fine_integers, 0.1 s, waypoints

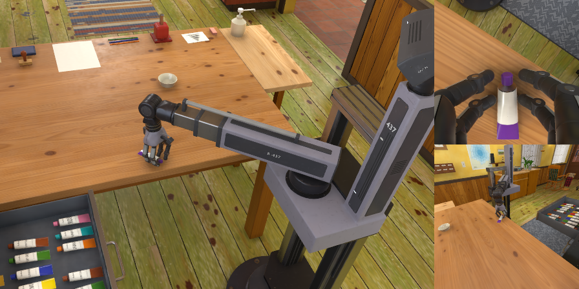R 484 -377 770, -9 13 -99, 83 55 0, 29, tips 19 -22 147, 18 23 147, -18 22 147, -18 -22 147. Camera 852 834 2030, -33 -66 -68, -92 37 10
48406,-37698,76994,-14219,-26424,-1106,2894,1855,-2236,14663,1842,2258,14650,-1842,2231,14662,-1842,-2233,14666

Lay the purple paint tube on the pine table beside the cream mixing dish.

48406,-37698,76779,-14220,-26424,-1106,2900,1857,-2243,14661,1842,2241,14658,-1842,2241,14657,-1842,-2243,14661
